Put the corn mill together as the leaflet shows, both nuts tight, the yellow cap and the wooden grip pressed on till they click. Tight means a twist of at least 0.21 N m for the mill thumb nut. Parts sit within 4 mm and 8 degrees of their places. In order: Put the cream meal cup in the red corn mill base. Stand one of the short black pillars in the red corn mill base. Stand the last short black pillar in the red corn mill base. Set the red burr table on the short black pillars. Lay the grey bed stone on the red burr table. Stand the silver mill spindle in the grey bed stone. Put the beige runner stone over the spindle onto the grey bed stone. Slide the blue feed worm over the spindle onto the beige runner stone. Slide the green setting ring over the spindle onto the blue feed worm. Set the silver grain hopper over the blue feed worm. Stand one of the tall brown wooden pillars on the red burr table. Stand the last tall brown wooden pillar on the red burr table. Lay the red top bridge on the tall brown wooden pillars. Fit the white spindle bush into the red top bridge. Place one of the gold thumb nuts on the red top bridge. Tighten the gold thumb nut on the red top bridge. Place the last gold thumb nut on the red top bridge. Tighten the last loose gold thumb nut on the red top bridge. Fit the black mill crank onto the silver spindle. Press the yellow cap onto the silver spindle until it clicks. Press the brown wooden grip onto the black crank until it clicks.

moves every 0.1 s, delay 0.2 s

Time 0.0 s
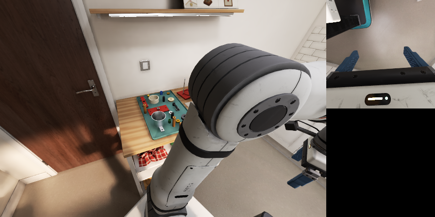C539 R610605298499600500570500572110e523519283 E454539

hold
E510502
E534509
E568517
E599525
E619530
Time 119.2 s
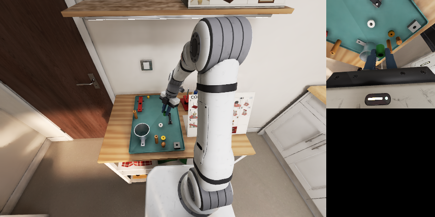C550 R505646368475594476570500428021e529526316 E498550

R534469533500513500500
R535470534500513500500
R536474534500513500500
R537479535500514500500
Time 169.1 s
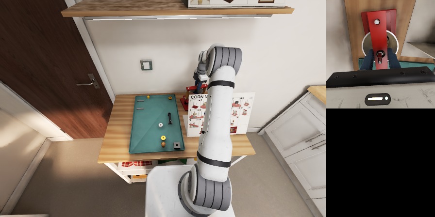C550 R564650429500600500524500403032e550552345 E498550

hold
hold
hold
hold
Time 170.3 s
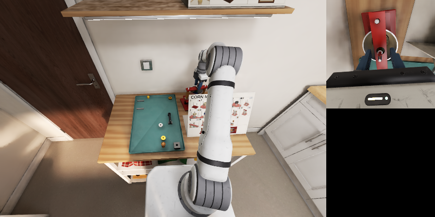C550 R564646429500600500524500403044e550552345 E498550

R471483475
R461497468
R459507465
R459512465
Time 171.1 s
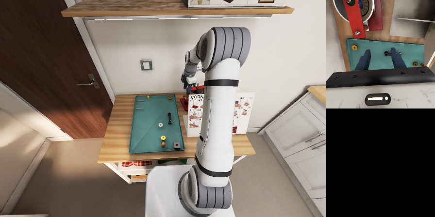C550 R538640407501600500524500403048e538534328 E498550

R464526469
R466533472
R468536473
R469537473
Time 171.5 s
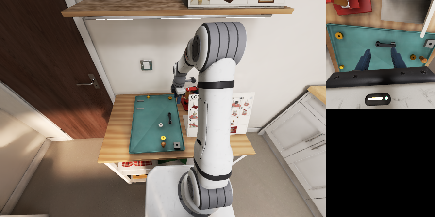C550 R522649393501600500524500403048e531530323 E498550

R469538474500501501500
R469538474
R470537474
R472536476
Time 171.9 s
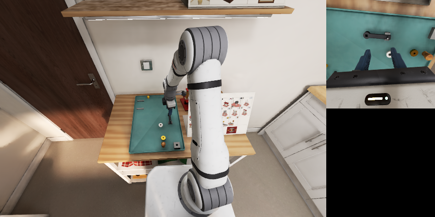C550 R509666382500600500523500403048e523533326 E498550

R475533478
R482527485
R490520492
R496511497
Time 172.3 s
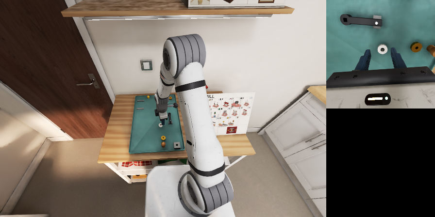C550 R498680372500600500523500403048e514539330 E498550

hold
hold
hold
R500506500
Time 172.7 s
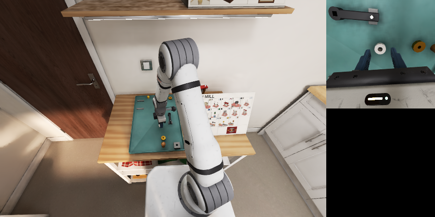C550 R496684371500600500523500403048e511542333 E498550

R500512500
R500513500
R500510500
R500505500
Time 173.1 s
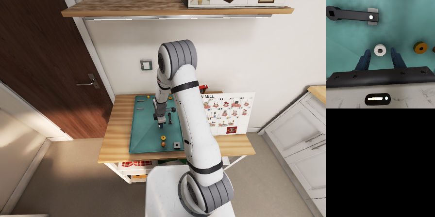C550 R496687371500600500523500403048e510544334 E498550

hold
hold
R500500500500500500460
R500500500500500500460
R500500500500500500460
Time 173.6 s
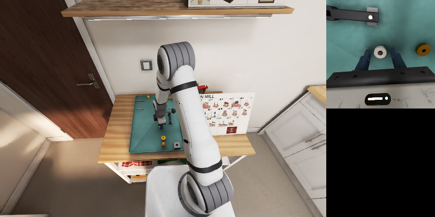C550 R496689371500600500523500403048e509546336 E498550

R500499500500500500464
hold
hold
hold
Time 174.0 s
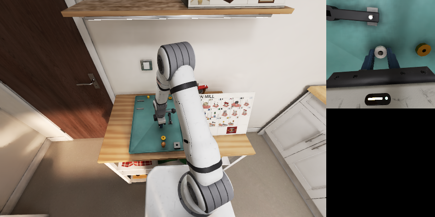C550 R496689371500600500523500403028e509546336 E498550

hold
R505489503
R511476508
R519466514
R525462519
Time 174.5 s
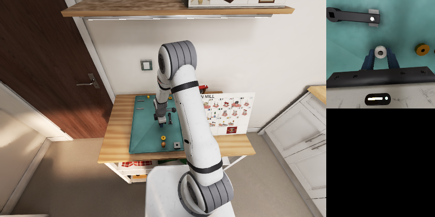C550 R497686372500600500523500403028e511545335 E498550

R529459522
R531458523
R531458523
R530459523
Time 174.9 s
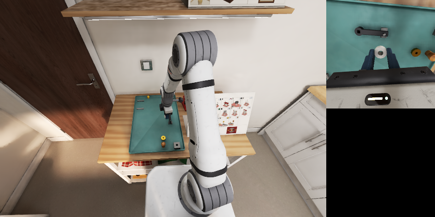C550 R508670380499600500523500403028e520536329 E498550

R530460524
R532460524
R534464526
R536468528
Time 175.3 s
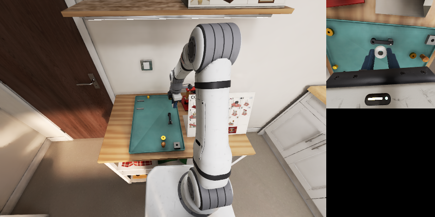C550 R521653390500600500523500403028e528531323 E498550

R539475530
R542480532
R543483533500499499500
R543485533
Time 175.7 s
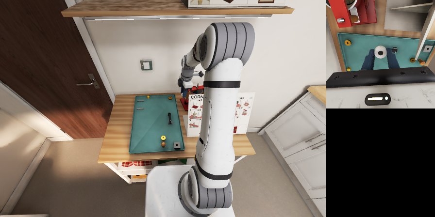C550 R536640402499600500523500403028e536530324 E498550

R543485533
R543486533500500500500
R540488532
R536492529
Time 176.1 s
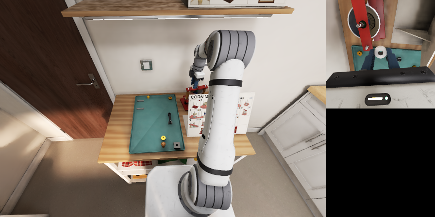C550 R555633416500600499524499403028e543536331 E498550

R526499520
R516506511
R506506505
hold
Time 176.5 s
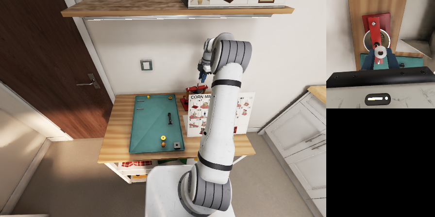C550 R568631427500600499524499403028e550545339 E498550

R500500500
hold
R499500500
R492500503
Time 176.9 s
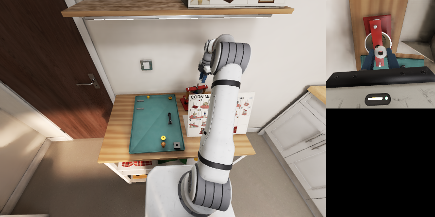C550 R569633428500600499524499403028e551547341 E498550

R485501505
R486502504
R492503502
R498503500
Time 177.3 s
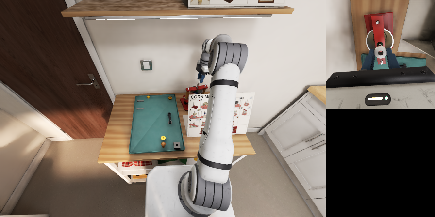C550 R565633429500600499524499403028e550547341 E498550

R500503499
R500504499
R500506500
R501511500
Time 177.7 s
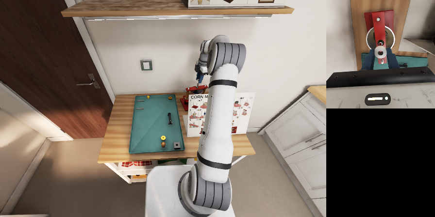C550 R564635429500600499524499403028e549548342 E498550

R501516500
R500517499
R500515499
R500511499
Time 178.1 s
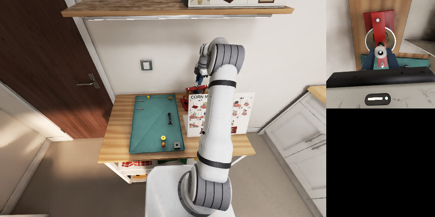C550 R564640429500600499524499403028e549549343 E498550

R500508500
R500507500
R500508500
R500507500
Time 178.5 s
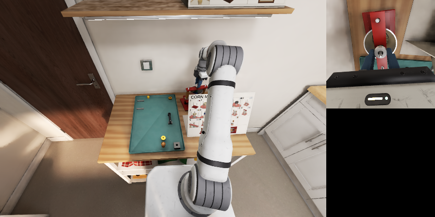C550 R564645429500600499524499403028e550551344 E498550

R500506500
R500503499
R500501499
hold
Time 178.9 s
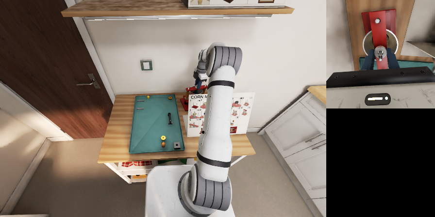C550 R564648429500600499524499403028e550552345 E498550

hold
R500502500
R500504500500500500514
hold
hold
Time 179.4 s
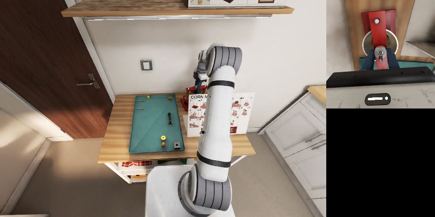C550 R564648429500600499524499403028e550552345 E498550

hold
hold
hold
R500490500
R500479500500500500508
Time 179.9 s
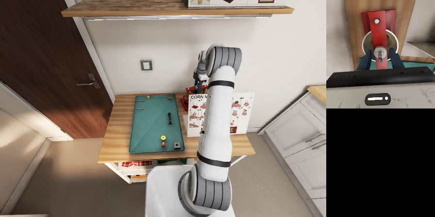C550 R564649429500600499524499403042e550552346 E498550

R499466500
R496462500500498500500
R482473504500492500500
R467491508500485500500
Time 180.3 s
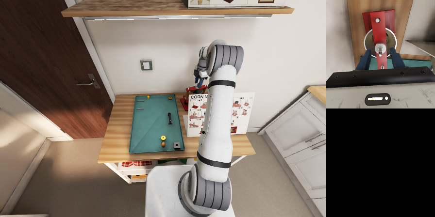C550 R564641429500600499524499403050e549550344 E498550

R459506511500481500500
R458514511500481500500
R459518511500481500500
R459521511500481500500
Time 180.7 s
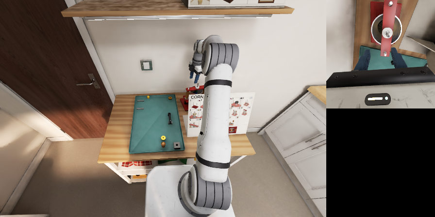C550 R552635432500600499542499409050e544549344 E498550

R462530510500483500500
R467538508500485501500
R472545507500487501500
R475548506500488500500
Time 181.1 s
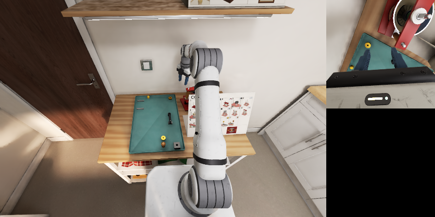C550 R535645436501600499564499423050e536556349 E498550

R475549506501489500500
R477548506501489500500
R479546505501490500500
R482543505500492500500
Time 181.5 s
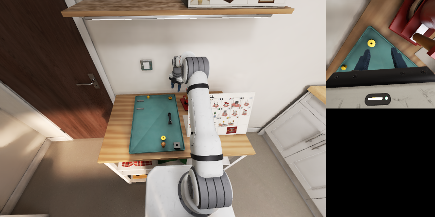C550 R524665439500600499577499436050e530567356 E498550

R487533503500495501500
R493523501500497501500
R498511500
hold
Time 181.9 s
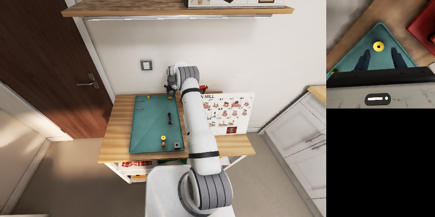C550 R516682441500600499584499446050e526579360 E498550

hold
hold
R500507501
R500514502
R500516502
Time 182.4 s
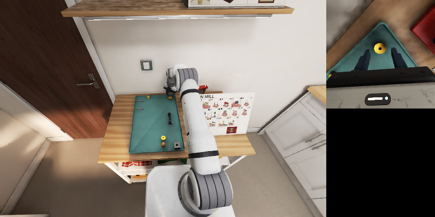C550 R516685441500600499585500447050e525581361 E498550

R501511501
R501506499
hold
hold
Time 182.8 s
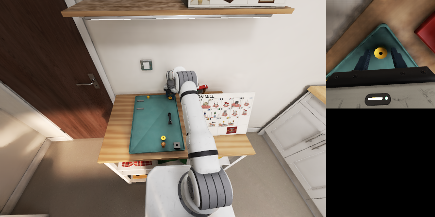C550 R516691442500600499585500447050e525585363 E498550

R500499500501500500460
R500499500501500500460
R500500500500500500460
R500500500500500500460
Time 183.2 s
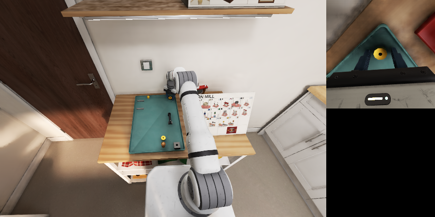C550 R516691442500600500585500447050e525585363 E498550

R500500499500500500462
hold
hold
hold
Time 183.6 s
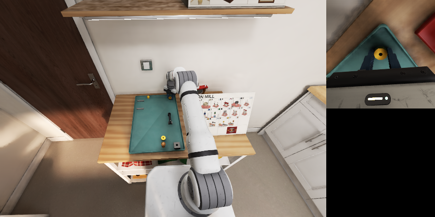C550 R516691442500600500585500447031e525585363 E498550

R501487500500498500500
R503473499500496500500
R508462495500491500500
R514458492500486500500
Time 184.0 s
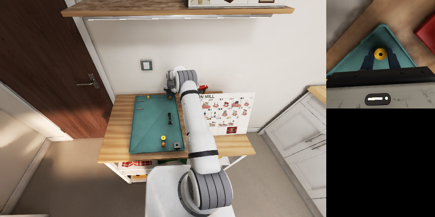C550 R516688442500600500586500449031e526584362 E498550

R518458491500483500500
R518461491499482499500
R518463490499481499500
R518463490500481500500
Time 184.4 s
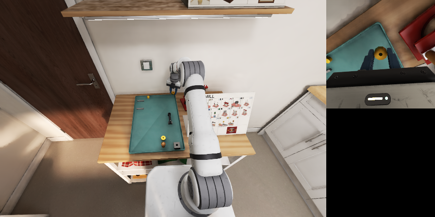C550 R522671439500600500595500467031e529571357 E498550

R518462490500481500500
R518462490500481500500
R518464491499481500500
R519466491499481500500
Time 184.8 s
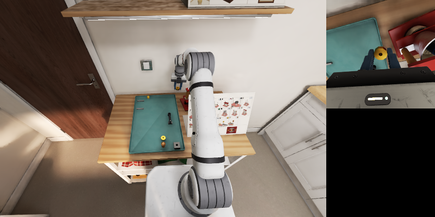C550 R530656435500600500600500495031e533559351 E498550

R519471490500481500500
R518477490500481500500
R516483491500482499500
R515490492500485499500
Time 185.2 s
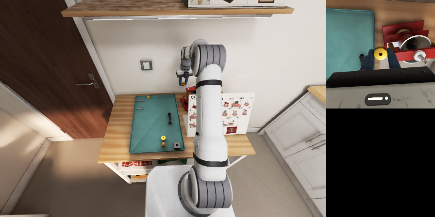C550 R538642431499600500597501523031e537550345 E498550

R511499494500489500500
R507506496500493500500
R503507498
hold
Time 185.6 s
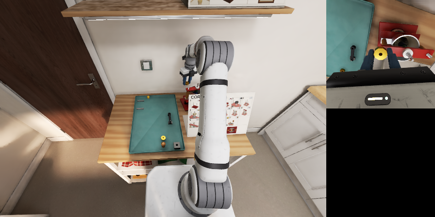C550 R543640428500600500591500542031e539546342 E498550

R500499500500500500500
hold
R501500500
R507501496
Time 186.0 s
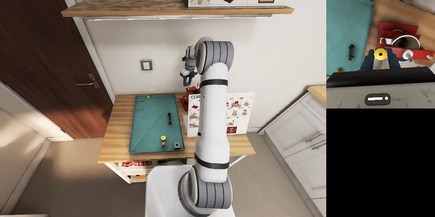C550 R543641428500600500590500544031e540547342 E498550

R513501492
R511501493
R505502496
R501503499
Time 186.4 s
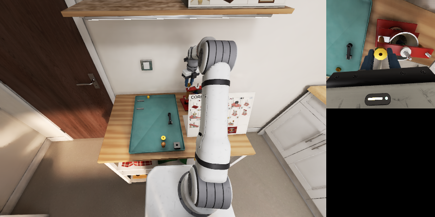C550 R547641426500600500590500543031e541546341 E498550

R500503500
R501504499
R500504499
R500505500
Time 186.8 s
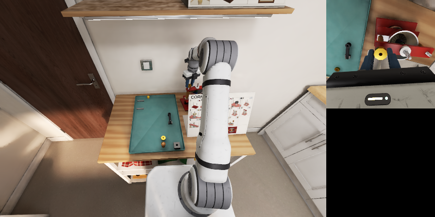C550 R548643425500600500590500543031e542546341 E498550

R500506500
hold
hold
hold
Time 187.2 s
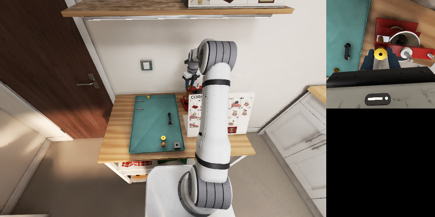C550 R548645425500600499590500543031e542546342 E498550

hold
R500501500
R500503500
R500505500
R500504500500502500500
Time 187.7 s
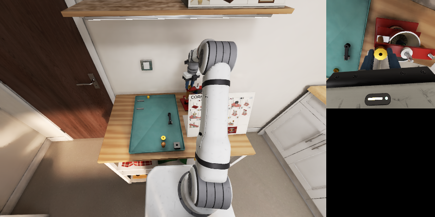C550 R548646425500600500590500543031e542547342 E498550

R500502500500514500500
R500501500500528500500
R500501500500539500500
R500501500500546500500
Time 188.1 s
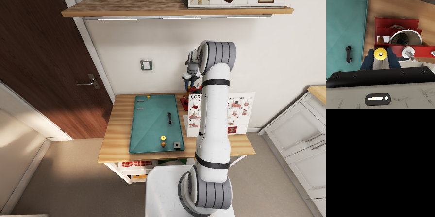C550 R548647425500600499595500531031e542547342 E498550

R500501500500550500500
R500501500500551500500
R500501500500550500500
R500501500500550500500
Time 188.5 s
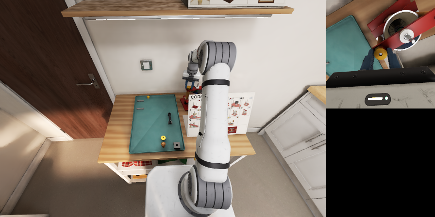C550 R548647425500600499594500465031e542547342 E498550

R500501500500550500500
R500501500500551500500
R500501500500551500500
R500501500500550500500
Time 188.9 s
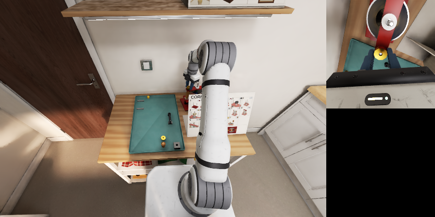C550 R548647425500600499547499412031e542547342 E498550

R500501500500550500500
R500501500500550500500
R500501500500550500500
R500501500500551500500
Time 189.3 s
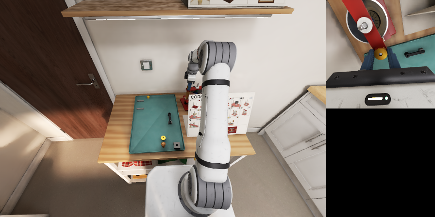C550 R548647425500600499476499403031e542547342 E498550

R500501500500551500500
R500501499500549500500
R500501499500544500500
R500501499500536500500
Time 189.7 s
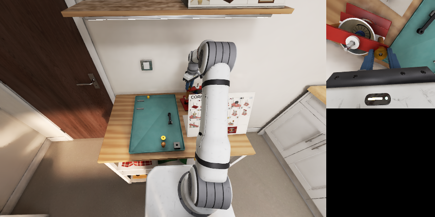C550 R548647425500600500417500444031e542547342 E498550

R500501499500521500500
hold
hold
hold
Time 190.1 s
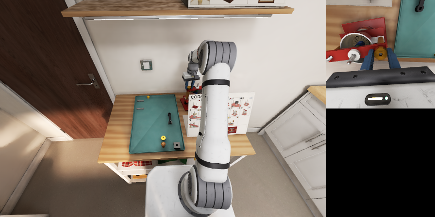C550 R548647425500600500402500483031e542547342 E498550

R500501499500500500515
R500501499500500500511
R500501500
hold
R500499500500496500500
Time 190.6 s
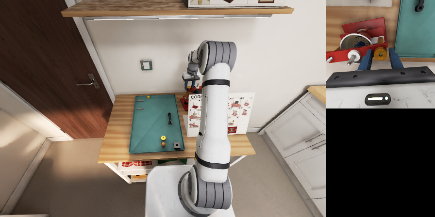C550 R548647425500600500401500483043e542547342 E498550

R500498500500488500500
R500498500500476500500
R500499500500461500500
R500500500500451500500
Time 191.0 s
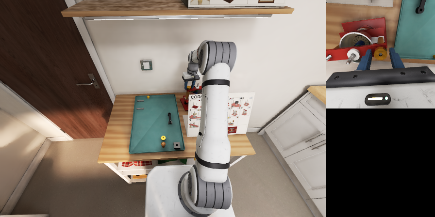C550 R548647425500600500403500475042e542547342 E498550

R500500500500447500500
R500500500500447500500
R500499500500447500500
R500499500500447500500
